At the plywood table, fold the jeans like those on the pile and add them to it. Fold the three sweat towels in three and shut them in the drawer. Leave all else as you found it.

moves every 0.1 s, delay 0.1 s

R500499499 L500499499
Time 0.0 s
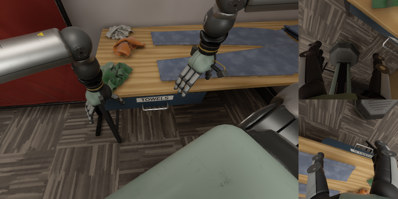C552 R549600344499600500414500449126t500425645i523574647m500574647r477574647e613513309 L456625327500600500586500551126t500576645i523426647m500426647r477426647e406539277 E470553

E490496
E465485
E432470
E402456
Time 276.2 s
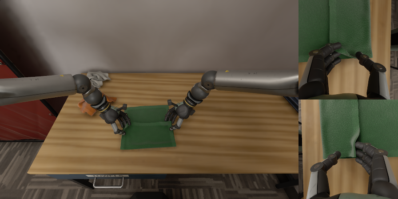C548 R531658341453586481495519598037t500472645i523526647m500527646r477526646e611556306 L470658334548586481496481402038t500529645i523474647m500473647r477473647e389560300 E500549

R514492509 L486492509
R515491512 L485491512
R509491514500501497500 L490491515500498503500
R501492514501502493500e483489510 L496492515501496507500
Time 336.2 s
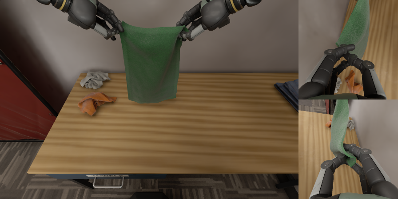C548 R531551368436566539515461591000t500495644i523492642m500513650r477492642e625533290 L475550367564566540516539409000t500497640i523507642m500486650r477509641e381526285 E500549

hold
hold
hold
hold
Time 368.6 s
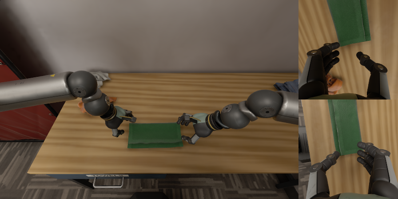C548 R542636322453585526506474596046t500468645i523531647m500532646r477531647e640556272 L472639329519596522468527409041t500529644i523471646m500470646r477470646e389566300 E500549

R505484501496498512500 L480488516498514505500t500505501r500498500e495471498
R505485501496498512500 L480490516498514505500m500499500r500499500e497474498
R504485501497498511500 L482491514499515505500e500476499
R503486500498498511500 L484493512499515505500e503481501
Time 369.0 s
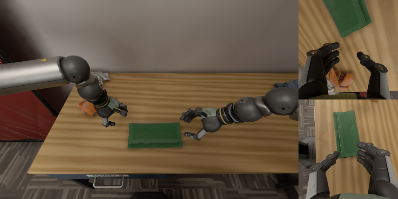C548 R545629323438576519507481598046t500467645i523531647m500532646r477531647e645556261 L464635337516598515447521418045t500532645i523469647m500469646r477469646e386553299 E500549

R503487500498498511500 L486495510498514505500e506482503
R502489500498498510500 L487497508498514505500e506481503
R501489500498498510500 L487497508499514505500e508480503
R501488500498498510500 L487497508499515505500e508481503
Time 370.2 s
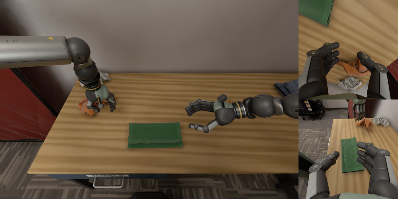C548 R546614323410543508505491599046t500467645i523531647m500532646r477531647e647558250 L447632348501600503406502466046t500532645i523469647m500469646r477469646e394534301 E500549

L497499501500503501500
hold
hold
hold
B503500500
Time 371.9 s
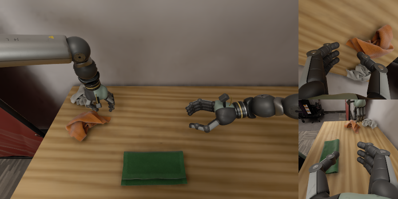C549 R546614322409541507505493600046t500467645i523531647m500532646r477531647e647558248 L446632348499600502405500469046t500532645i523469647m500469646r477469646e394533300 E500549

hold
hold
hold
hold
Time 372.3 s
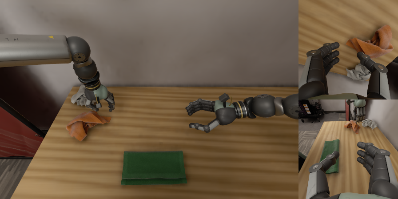C548 R546613323409541508505492600046t500467645i523531647m500532646r477531647e648558251 L446631349500600503405500469046t500532645i523469647m500469646r477469646e395533303 E500549

hold
hold
hold
hold
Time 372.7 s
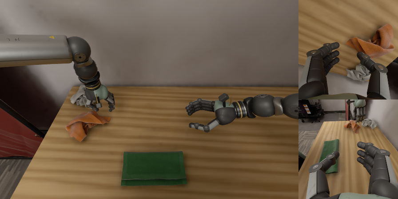C548 R546614323409541507505492600046t500467645i523531647m500532646r477531647e647558250 L446632349499600503405500469046t500532645i523469647m500469646r477469646e395533302 E500549

L499501500500497500500t500498500i500502500m500501500r500501500
L499504501499494500500t500495500i500505500m500505500r500505500
L498505502499490501500
L498506503499487501500t500495500i500505500m500505500r500505500
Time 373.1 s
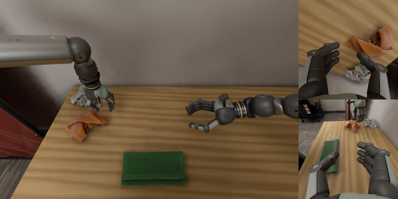C548 R546614323409541508505492600046t500467645i523531647m500532646r477531647e647558251 L446632349499600502406500465043t500531645i523471647m500470646r477470646e395534302 E500549

L498507503499486501500t500495500i500504500m500505500r500505500
L498507503498486501500t500497499i500501500m500501500r500501500
L498507503498486501500t500490497i500505499m500505499r500504499
L497507504499486500500t500499500i500501500m500502500r500501500
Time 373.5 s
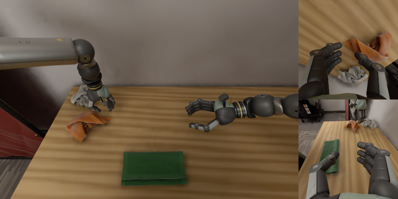C548 R546614323409541508505492600046t500467645i523531647m500532646r477531647e647558250 L445636351497600499416497446033t500526645i523476647m500475646r477476646e398537305 E500549

L497508503499486500500t500494499i500503500m500503500r500503500
L497508503499486501500t500503502i500499501m500500501r500500501
L498507503499487501500t500503501
L498507503498487501500i500499500
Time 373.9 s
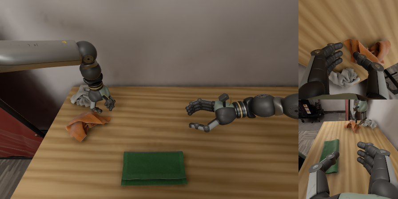C548 R546614323409541508505492600046t500467645i523531647m500532646r477531647e648558250 L444639353497600496429495430026t500521644i523478647m500478646r477478646e399540306 E500549

L498507503498486501500e507504505
L498507503499486501500t500501500
L498506502499486501500
L498506502499486501500e507502504
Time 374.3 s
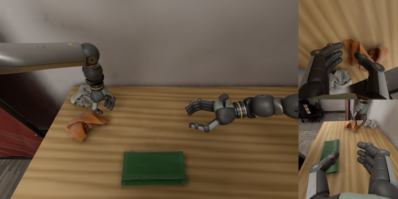C548 R546614323409541508505492600046t500467645i523531647m500532646r477531647e647558250 L444643354496600493446492417030t500525645i523477647m500477647r477477647e402542308 E500549

L497506502499486501500e508498504
L498506502499487501500e507502504
L498507502499487501500e508506505
L498510502499488500500
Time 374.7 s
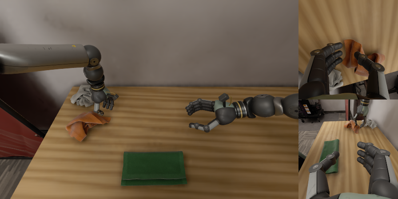C548 R546614323409541508505492600046t500467645i523531647m500532646r477531647e647558250 L443646356496599490465490407030t500525645i523477647m500477647r477477647e404543310 E500549

L498517502499493500500
L498523502
L498521501
L499516500
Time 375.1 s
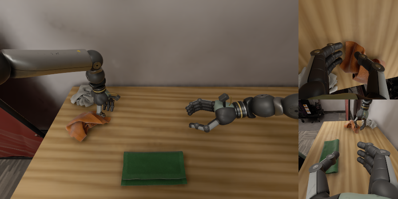C548 R546614323409541508505492600046t500467645i523531647m500532646r477531647e647558250 L443653357497599488475488404030t500525645i523477647m500477647r477477647e407548312 E500549

L499508499
hold
hold
hold
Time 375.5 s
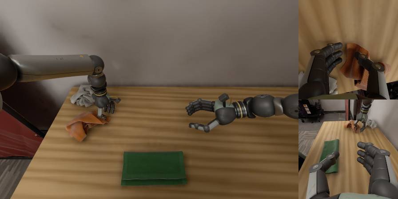C548 R546614323409541508505492600046t500467645i523531647m500532646r477531647e647558250 L442658357497599488475488404030t500525645i523477647m500477647r477477647e407551312 E500549

hold
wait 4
L499505498
L499511498
L499513498
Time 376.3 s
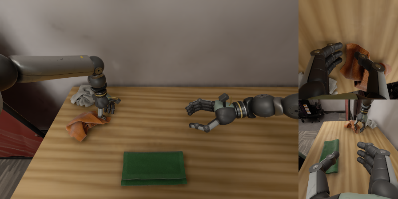C548 R546614323409541508505492600046t500467645i523531647m500532646r477531647e647558250 L442659357497599488475488404030t500525645i523477647m500477647r477477647e407551312 E500549

L499512498
L500507498
hold
hold
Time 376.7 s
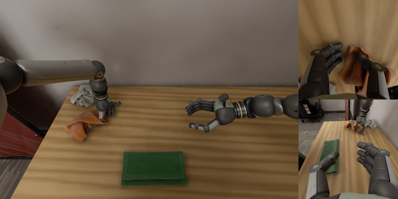C548 R546614323409541508505492600046t500467645i523531647m500532646r477531647e647558250 L442664356497599488475488404030t500525645i523477647m500477647r477477647e408554312 E500549

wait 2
L499501499
L499502499
L499502499
L499502498
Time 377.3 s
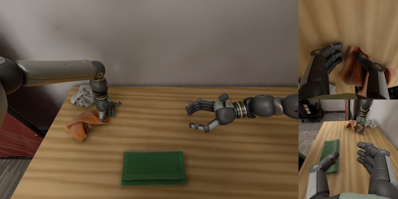C548 R546614323409541508505492600046t500467645i523531647m500532646r477531647e647558250 L442664357497599488475488404030t500525645i523477647m500477647r477477647e408554313 E500549

L499502498
Lm500499500
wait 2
Lt500498500i500503500m500503500r500503500
L499502497t500495500i500505500m500505500r500505500
L498502496r500505500
L498502495t500495500i500505500m500505500r500505500
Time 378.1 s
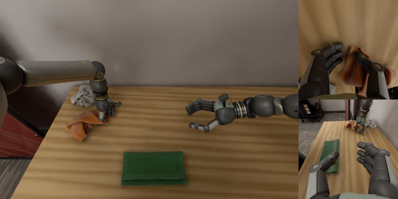C548 R546614323409541508505492600046t500467645i523531647m500532646r477531647e647558250 L442664357497599489475488404026t500523645i523479646m500480646r477479647e408555313 E500549

L498501495500499500500t500495500i500504500m500505500r500505500
L498501495t500496500i500504500m500505500r500505500
L498501496t500496500i500504500m500505500r500505500
L498501496t500496500i500504500m500505500r500505500
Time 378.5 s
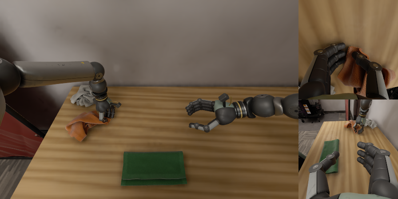C548 R546614323409541508505492600046t500467645i523531647m500532646r477531647e647558250 L442664355497599489476488404014t500518645i523484646m500485646r477485646e407555312 E500549

L498501496t500496500i500504500m500505500r500505500
L498502496t500496500i500504500m500505500r500505500
L498502496t500496500i500504500m500505500r500505500
Lt500496500i500504500m500505500r500505500
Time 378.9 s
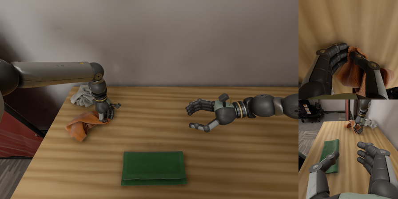C548 R546614323409541508505492600046t500467645i523531647m500532646r477531647e647558250 L442665354497599489476488404005t500513644i523489646m500491646r477491646e406555312 E500549

L499501498t500496500i500504500m500505500r500505500
Lt500496500i500504500m500506500r500505500
L499502498t500500499i500504500m500502499r500505500
Lt500500499i500504500m500501499
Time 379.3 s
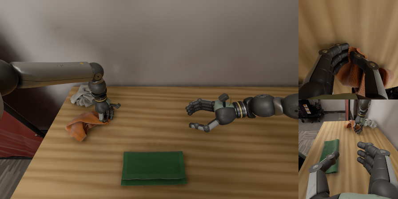C548 R546614323409541508505492600046t500467645i523531647m500532646r477531647e647558251 L441664354497599489476488404002t500512646i523493646m500493648r477496647e405555311 E500549

Li500504500
Li500504501
Lt500493498i500502499m500505498r500504498
Lt500486494i500505497m500509497r500508496
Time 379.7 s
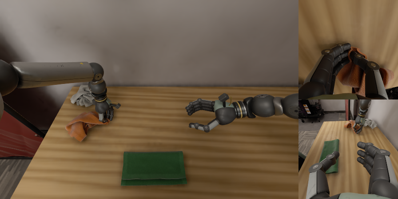C548 R546614323409541508505492600046t500467645i523531647m500532646r477531647e647558250 L441664354497599489476488404002t500513645i523498647m500493647r477499647e405555311 E500549

Lt500479489i500508494m500513494r500511494
Li500507496m500513495
L499500498t500481490
L499496498i500502499r500503499
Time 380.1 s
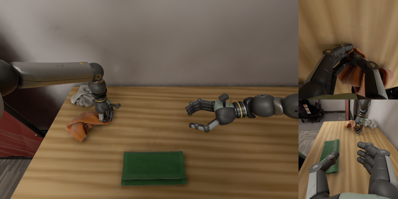C548 R546614323409541508505492600046t500467645i523531647m500532646r477531647e647558251 L441665354497599489476488404000t500510644i523504643m500493647r477507643e405555312 E500549

L499491498
L499486498
L499484498i500502499
L500483497
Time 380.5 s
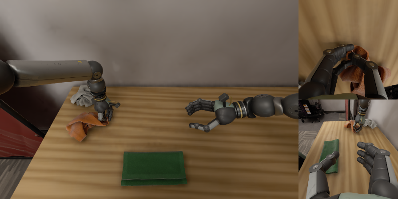C548 R546614323409541508505492600046t500467645i523531647m500532646r477531647e647558250 L441661353497599489476488404000t500508643i523505642m500491648r477509642e404553311 E500549

L500484497
L499487498
L499490498
L499492499
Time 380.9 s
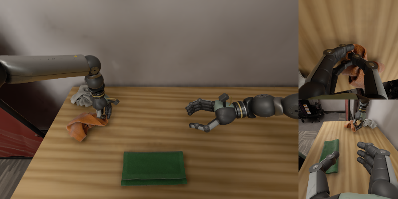C548 R546614323409541508505492600046t500467645i523531647m500532646r477531647e647558250 L441655353497599489476488404000t500507643i523505642m500491648r477509642e402550310 E500549

L499495499
Lm500516493
hold
hold
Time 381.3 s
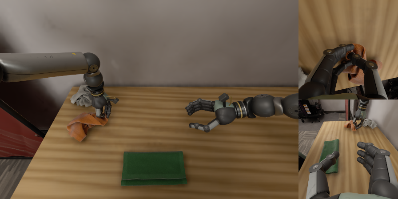C548 R546614323409541508505492600046t500467645i523531647m500532646r477531647e647558250 L441653353497599489476488404000t500507643i523505642m500490648r477509642e402548309 E500549

R499498500500500501500 L499489497501500498500
R499496502 L497476496502500497500t500485492
R498494503500499502500 L495463495503500495500e480481485
R498493505499499504500 L494454493504500494500e478471480
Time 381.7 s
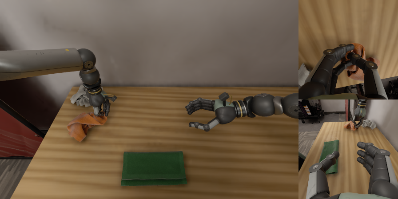C548 R546613324408540507505492600046t500467645i523531647m500532646r477531647e647558251 L441646352500600491476491403000t500506643i523505642m500490648r477509642e399546307 E500549

R498493506499499504500 L493450493504500494500e480468478
R498493505500499504500 L494450493503500493500e480475477
R498493506499500504500 L495450493503500493500e481480477
R497493506499500504500 L496449493504500493500e484476475
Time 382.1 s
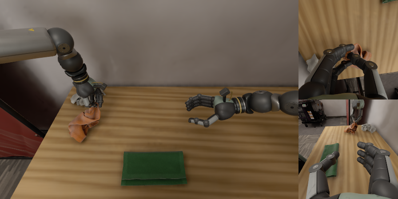C548 R545610327406534505504494600046t500467645i523531647m500532646r477531647e647558253 L439624349511599497475500403000t500506643i523505642m500490648r477510642e388534297 E500549

R496492505500500503500 L499450493505500492500e486478475
R497492505500500503500 L502451493505500492500e485486476
R497492505500499503500 L505450494506499491500e486492478
R496492504499499503500 L506450495506499490500e487495479
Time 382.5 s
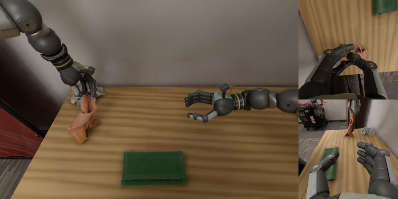C548 R544607330404529505503495600046t500467645i523531647m500532646r477531647e646559256 L439602347522597505476511404000t500506643i523505642m500490648r477510642e380525285 E500549

R496491504499500503500 L506450495506500490500e490490478
R496492504500500503500 L507450494506500490500e492487478
R496492504500500504500 L509451493506500490500e493491481
R495492504500500504500 L510452493505499490500e494495485
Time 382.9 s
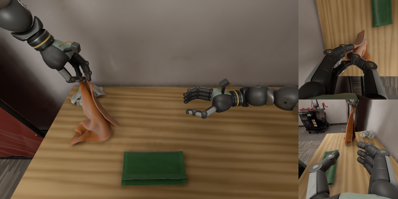C548 R542603332403525504503496600046t500467645i523531647m500532646r477531647e646559258 L443580345537592515479524405000t500506642i523505642m500490648r477510642e375521274 E500549

R494492504500499503500 L515454494504500491500e497495490
R493491504499499503500 L520456494504500491500e500494494
R493491504499500503500 L525458493504500491500e501495496
R493492503500500503500 L527459492504500491500
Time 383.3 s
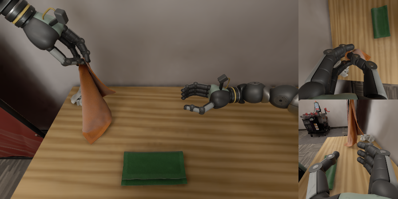C548 R539599334402520503502497600046t500467645i523531647m500532646r477531647e645559261 L451560343549585521484533407000t500505642i523505642m500490648r477510642e373519268 E500549

R494493502500500503500 L525464492503500492500
R494494502499500502500 L520470494503501493500
R495495501500499502500 L515477496502501494500
R497496501 L510484497501500496500
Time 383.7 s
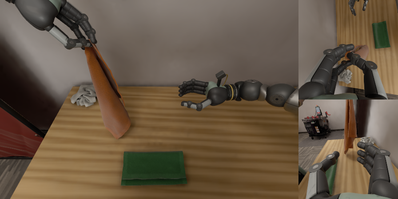C548 R536596336401516502502498600046t500467645i523531647m500532646r477531647e644560263 L461545341558578525487539409000t500505642i523505642m500490648r477510642e374517268 E500549

R498498500 L505492498
L502497498501500499500
hold
hold
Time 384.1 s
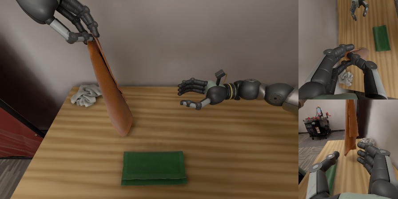C548 R536596336401515502501498600046t500467645i523531647m500532646r477531647e644560264 L463542340560576526489540409000t500505642i523505642m500490648r477510642e374516268 E500549

hold
hold
hold
hold
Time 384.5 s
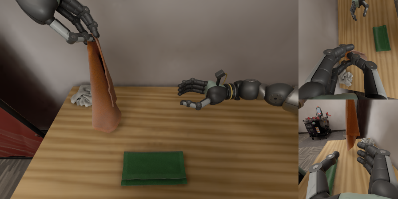C548 R536596336401515502501498600046t500467645i523531647m500532646r477531647e644560264 L463542340560576526489540409000t500505642i523505642m500490648r477510642e374517268 E500549

hold
hold
hold
hold
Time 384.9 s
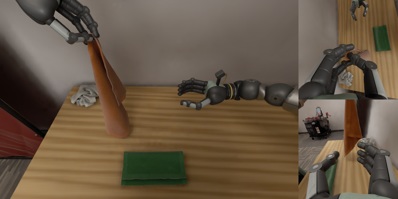C548 R536596336401515502501498600046t500467645i523531647m500532646r477531647e644560264 L463542340560576526489540409000t500505642i523505642m500490648r477510642e374517268 E500549

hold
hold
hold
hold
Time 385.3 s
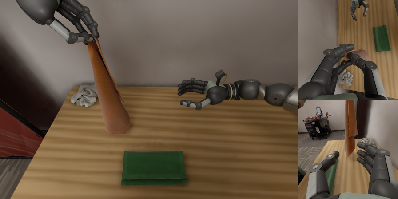C548 R536596336401515502501498600046t500467645i523531647m500532646r477531647e644560264 L463542340560576526489540409000t500505642i523505642m500490648r477510642e374517268 E500549

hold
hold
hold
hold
